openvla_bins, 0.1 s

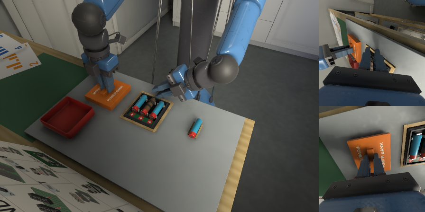R -169 -63 661, 0 66 75, 88 35 -31, 15. L -3 -48 663, -74 20 64, 51 79 34, 14. Base. Camera 501, 0 -66 -75

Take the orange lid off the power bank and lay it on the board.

128 128 128 128 128 128 75 128 128 128 128 128 128 39 128 128 128
